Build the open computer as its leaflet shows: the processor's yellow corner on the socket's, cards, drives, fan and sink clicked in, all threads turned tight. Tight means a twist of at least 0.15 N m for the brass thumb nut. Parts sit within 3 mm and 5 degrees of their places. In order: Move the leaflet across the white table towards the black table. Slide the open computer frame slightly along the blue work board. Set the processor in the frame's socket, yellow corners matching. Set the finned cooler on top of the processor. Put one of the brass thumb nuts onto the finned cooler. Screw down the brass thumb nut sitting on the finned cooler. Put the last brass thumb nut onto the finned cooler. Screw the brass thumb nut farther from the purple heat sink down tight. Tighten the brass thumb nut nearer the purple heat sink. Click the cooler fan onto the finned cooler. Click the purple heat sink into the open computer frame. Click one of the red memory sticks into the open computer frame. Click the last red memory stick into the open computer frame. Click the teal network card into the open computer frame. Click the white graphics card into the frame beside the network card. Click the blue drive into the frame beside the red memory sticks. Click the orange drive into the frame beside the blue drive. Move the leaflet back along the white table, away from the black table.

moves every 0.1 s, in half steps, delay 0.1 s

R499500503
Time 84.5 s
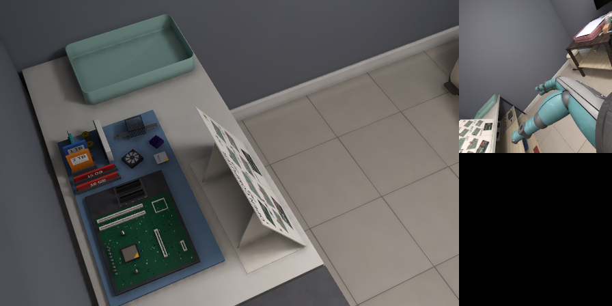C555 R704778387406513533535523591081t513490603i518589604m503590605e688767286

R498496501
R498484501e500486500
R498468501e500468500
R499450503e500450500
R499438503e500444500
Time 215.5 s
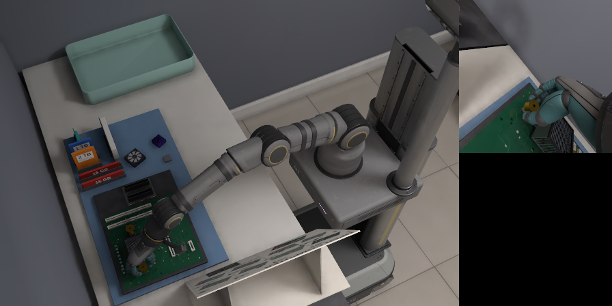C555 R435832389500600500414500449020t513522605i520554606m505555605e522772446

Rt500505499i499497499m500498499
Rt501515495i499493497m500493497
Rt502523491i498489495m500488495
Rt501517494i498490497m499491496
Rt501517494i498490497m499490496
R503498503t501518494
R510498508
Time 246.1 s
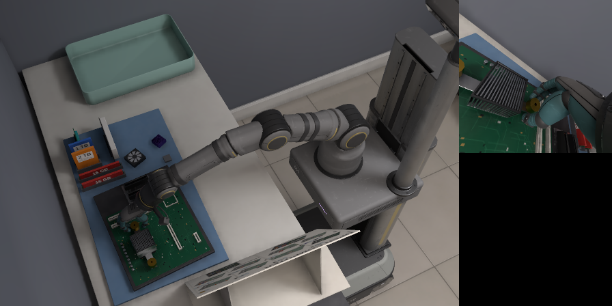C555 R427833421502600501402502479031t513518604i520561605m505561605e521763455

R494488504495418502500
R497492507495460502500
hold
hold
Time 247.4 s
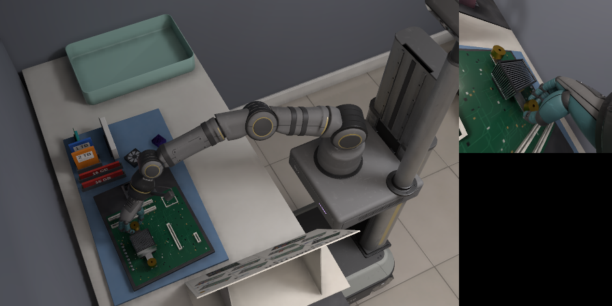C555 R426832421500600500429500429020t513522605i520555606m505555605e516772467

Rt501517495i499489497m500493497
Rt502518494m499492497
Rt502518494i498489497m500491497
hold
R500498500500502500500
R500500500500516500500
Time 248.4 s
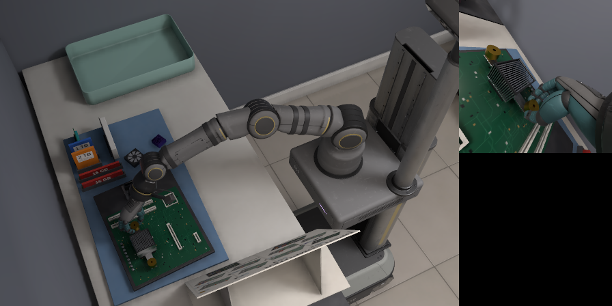C555 R427832421500600500421500439017t511524604i520553606m506554605e517768466

R499500502502550501500t506523491i498487495m499489495
R499500502502550501500t508525490i497486495m499488495e517480460
R499498502502548501500t509525490
R499498502500536500500
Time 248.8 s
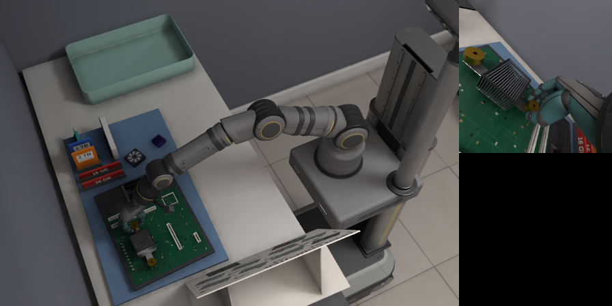C555 R427832421500600500407500462015t508525604i521552605m506554605e520763460

Rt512525490
hold
hold
Rt514525489
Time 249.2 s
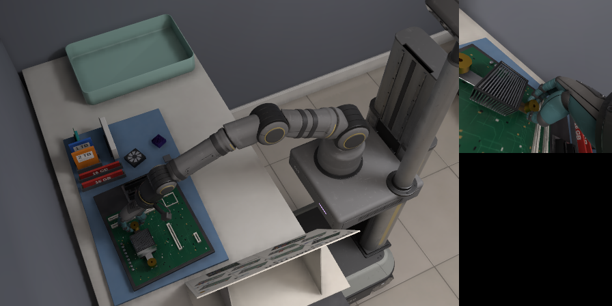C555 R426832421500600500403500477015t507525604i520552605m506554605e521762456

hold
hold
R499500502500512500500
R499500502500526500500t514525490
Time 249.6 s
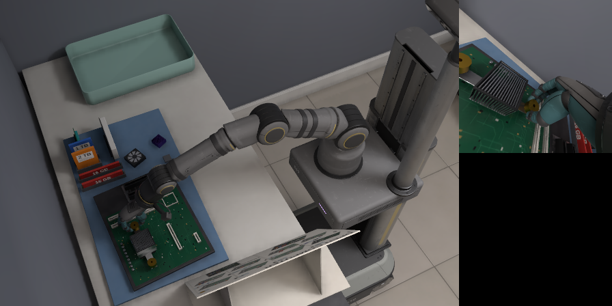C555 R426832421500600500403500477015t508525603i520552605m506554605e521762456

R499500502500538500500
R499500502500544500500
R500498500500534500500t514526489
hold
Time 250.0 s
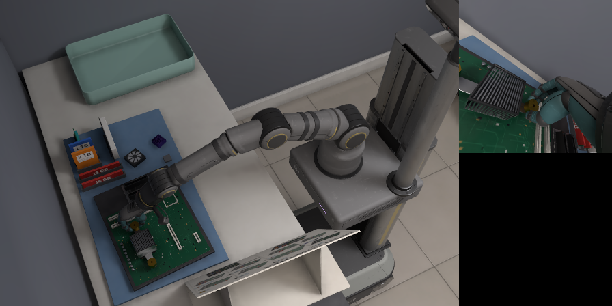C555 R426832421500600500400500496015t510525604i520552605m506553605e523763451

hold
hold
hold
R500498500500512500500
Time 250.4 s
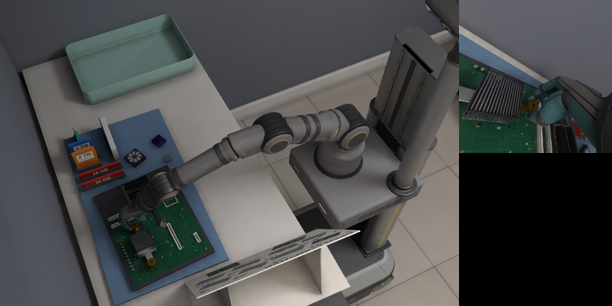C555 R426832421500600500400500501016t510525604i520552605m506553605e523763450

R500500500500526500500t515526488i497486494
R500500500500538500500
R500500500500544500500
R500498500500534500500
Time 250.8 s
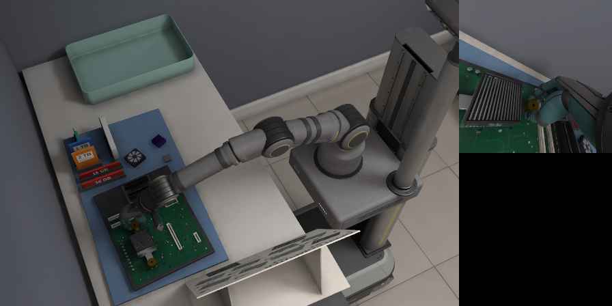C555 R426832421500600500401500517016t511525604i520553605m506553605e524766446

hold
hold
hold
hold
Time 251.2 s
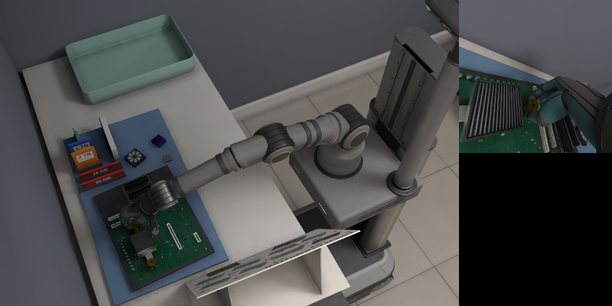C555 R426832421500600500403500525016t511525604i520553605m506553605e524767445

Rt508514496i499492498m499494498
Rt501500500i500499500m500499500
Rt500499500i500501500m500501500
Rt501499500i499502500m500502500
Rt501499500i499502500m500502500
Rt501498500i500503500m500503500
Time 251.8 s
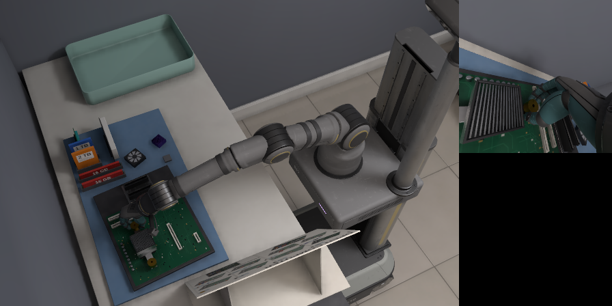C555 R426832421500600500403500525021t510522604i520555606m506555605e524767445

Rt502494500i500506500m500506500
Rt502495500m500505500
Rt501497500
hold
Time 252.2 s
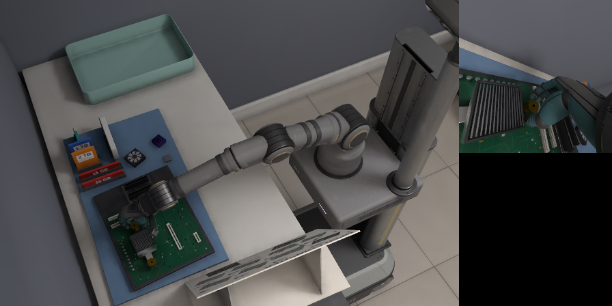C555 R426832421500600500403500525032t512517604i520561606m506561605e524768445

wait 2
Rt500501500
R499500502500498500500
R500500500500486500500
R500500500500468500500
R501500503500436500500
R501500503501400498500
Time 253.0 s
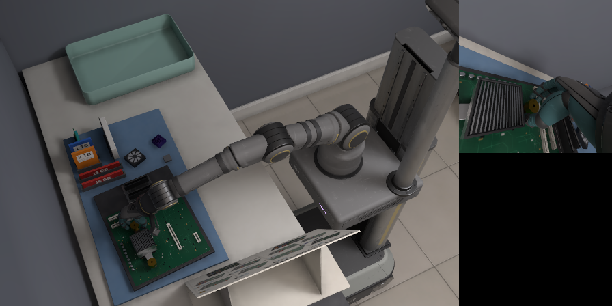C555 R426832421500600500402500519031t512518604i520561606m506561605e524766446

R502500501501370498500
R499496497500354500500
R495490502497374503500
R493490506494418504500
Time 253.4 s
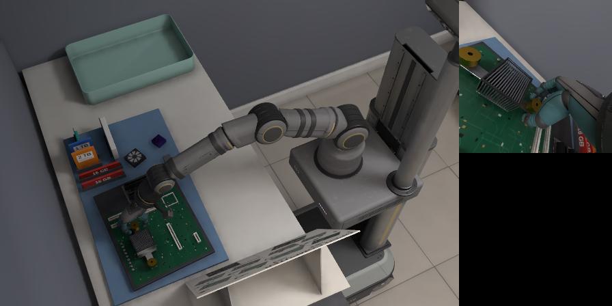C555 R427833420502600503414503450031t513518604i520561606m506561605e517768464

hold
hold
hold
hold
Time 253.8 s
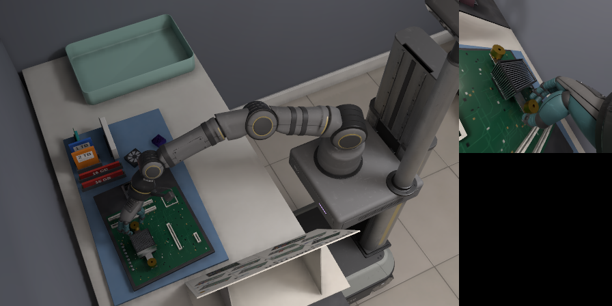C555 R426832421500600500429500429031t513518604i520561606m506561605e516772467

Rt500502500i500496499m500497500
Rt500504500i500494499m500495500
Ri500495500m500495500
Rt500504500i500496500m500495500
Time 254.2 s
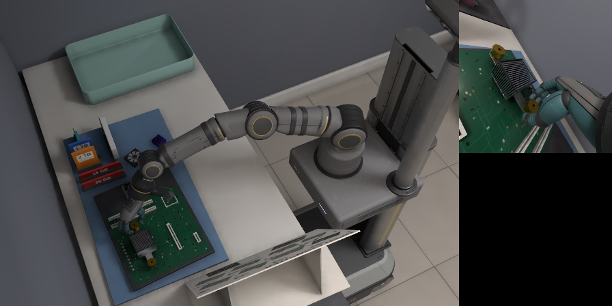C555 R426832421500600500429500429023t513521604i520556605m506557605e516772468

Rt500503500i500496500m500495500
Rt500503500i500495500m500495500
Ri500498499m500498499
Rt501513496i499494498m499494497
Rt502523492i498490496m499490495
R502498501t503525490i498488496m499489495
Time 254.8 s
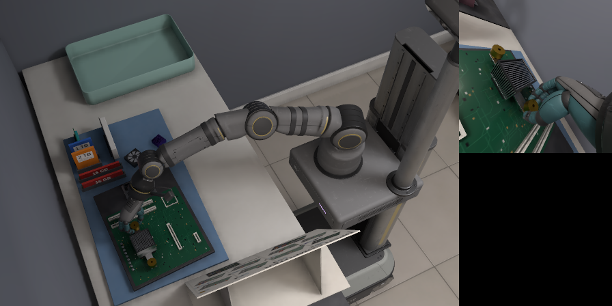C555 R426832421500600500429500429016t512525604i520554605m505553605e516772468

Rt503525491i498487496m500488495
hold
R500498500500502500500i498486496
R501498498500514500500t503524490i498486495
R501498498500530500500
R501498498500542500500
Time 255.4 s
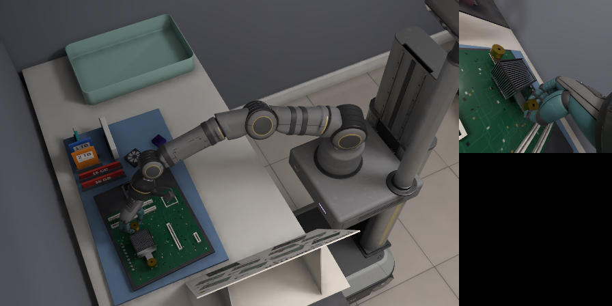C555 R426832421500600500428500431016t512525604i520554605m506553605e516771468

R500498500500548500500
R500498500500550500500
R499498502500550500500t508525490i498488496m498487494
R499498502500550500500
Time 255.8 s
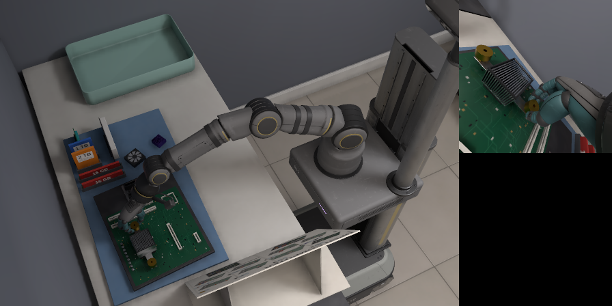C555 R426832421500600500413500450015t508525604i520552605m506553605e518765464

R499498502500548500500
R499498502500536500500t512525490
hold
Rt515525490i498490496
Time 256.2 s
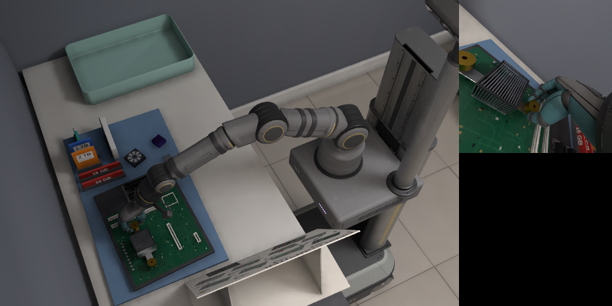C555 R426832420500600500404500473015t505525603i520551605m504553605e521762457

R500498504
hold
hold
Rt515525490i498489496
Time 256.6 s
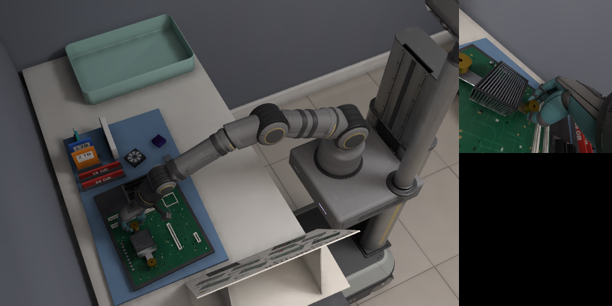C555 R426832421500600500403500477015t506525603i520552605m504553605e521762456

hold
R499498502500508500500t516525490
R499498502500520500500
R500498500500532500500
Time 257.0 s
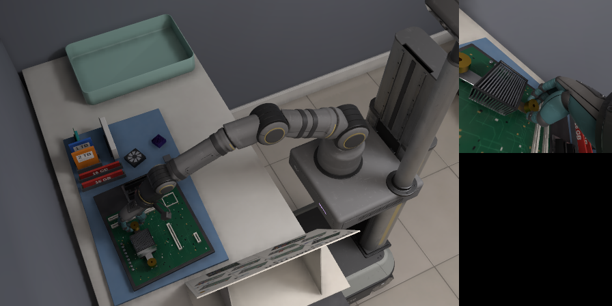C555 R426832421500600500402500478014t509525604i521552605m504551604e522762456

R501498496500542500500t514525489i496486495m501491496
R501498496502540501500
hold
R501498496500514500500
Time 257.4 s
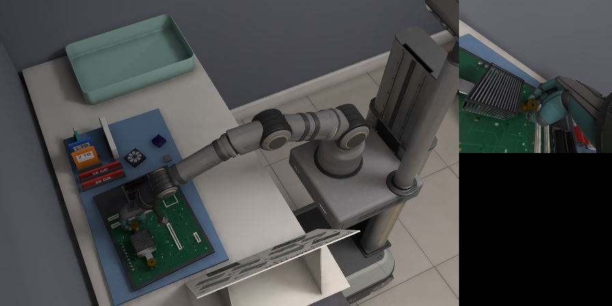C555 R426832422500600500400500495014t509526604i521553605m505550604e523763451

Rt515525489i496484494
hold
hold
R500498496500514500500
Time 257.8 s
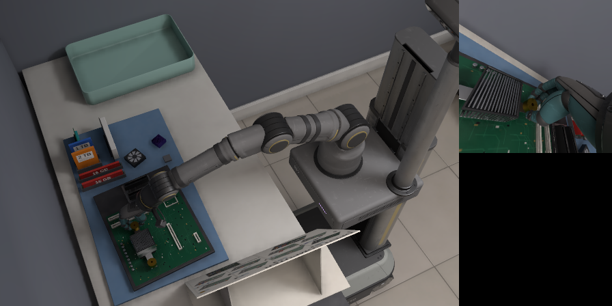C555 R426832422500600500400500501014t510526604i521553605m505550604e523763450

R500498496500526500500
R500498496500538500500
R500498496500542500500
R500498496500534500500
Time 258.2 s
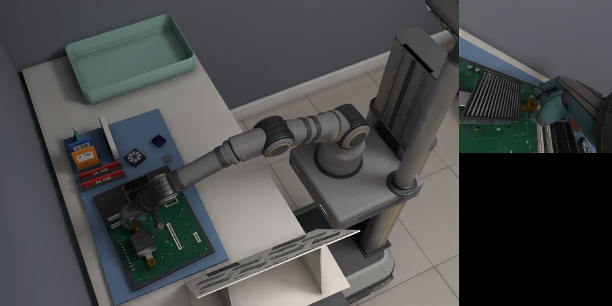C555 R426832422500600500401500511014t509525604i521553605m505550604e524765447

hold
hold
Rt516526488i496483493
hold
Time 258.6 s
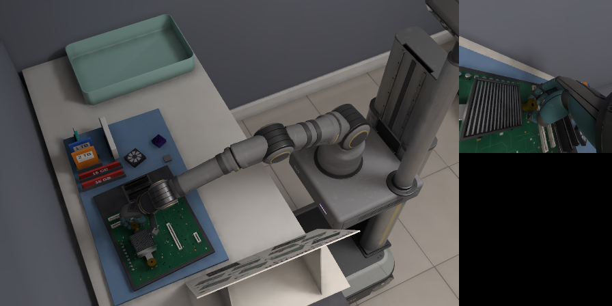C555 R426832422500600500403500525014t509525604i522553605m505550604e524768445

hold
Rt509513496i497491497m499496498
Rt499500500i499500500m499500500
Rt500499500i500501500m500501500
Rt501499500i500502500m501502500
Rt502499500i500503500m501502500
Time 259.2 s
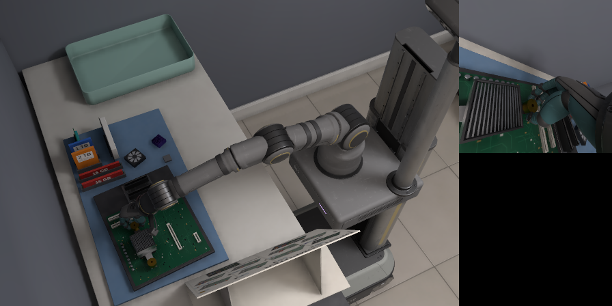C555 R426832421500600500403500525017t507523604i522554605m505552604e524768445

Rt502498500i500503500m500503500
Rt504494500i499507500m500508500
R501500498t505494500i499505500m500509500
Rt504496501
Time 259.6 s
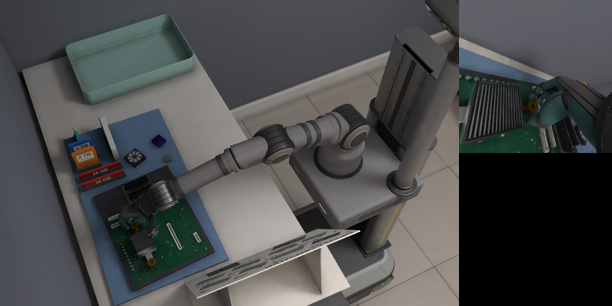C555 R426832421500600500403500526027t510519604i521560605m505558605e524768444

Rt502499501m500502501
Ri499500500
Rt500501500
hold
R499498502500498500500
R500498500500486500500
